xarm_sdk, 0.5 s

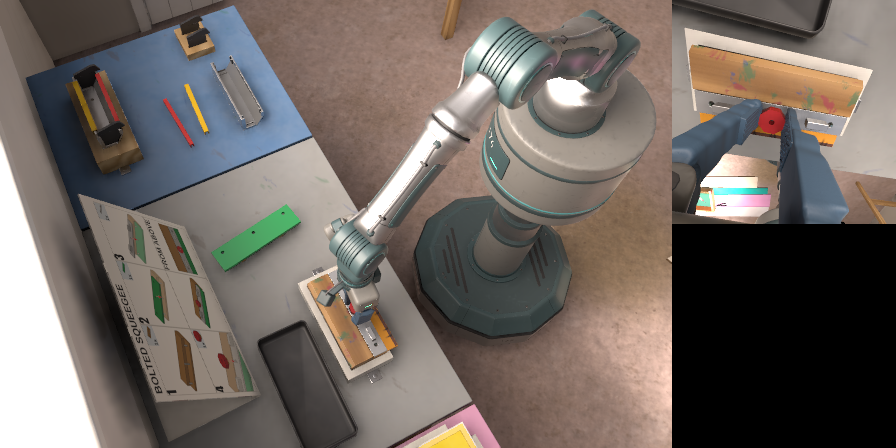R 561 373 912, 0 0 -100, 25 -97 0, 28. Base. Camera 665 822 2111, -7 -46 -88, -99 12 1
arm.set_servo_cartesian([560.7, 372.7, 911.7, 179.9, 0.2, 14.6])
arm.set_gripper_position(267)
base.move(0.0, 0.0, 0.0)

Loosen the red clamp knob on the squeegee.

arm.set_servo_cartesian([562.5, 372.9, 912.2, 180.3, -0.4, 21.3])
arm.set_gripper_position(401)
base.move(0.1, 0.0, 0.0)
